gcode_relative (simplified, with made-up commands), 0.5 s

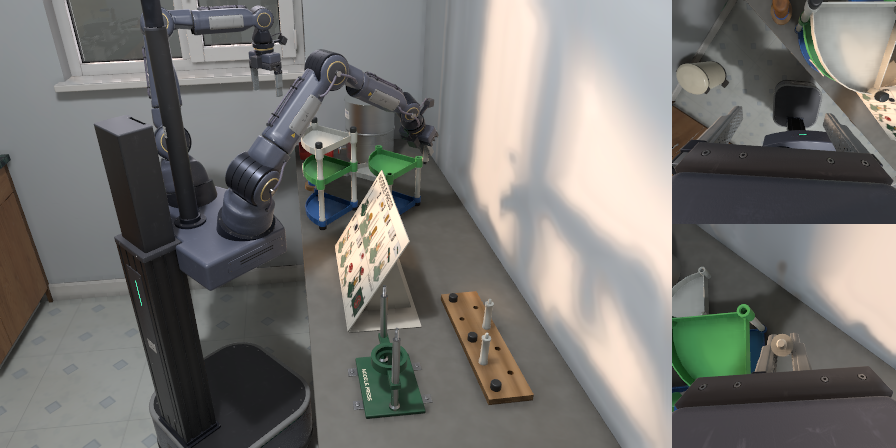R 698 -287 258, 58 4 -81, 7 -100 0, 17. L 415 163 444, 0 0 -100, 0 -100 0, 110. Base. Camera -685 -1272 936, 61 62 -49, 70 -71 -3

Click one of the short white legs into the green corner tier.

T1 G91 G1 X67.5 Y73.7 Z-5.1 A0.3 B0.3 C-1.4 S0.2
T2 G91 G1 X0.1 Y0.5 Z-0.1
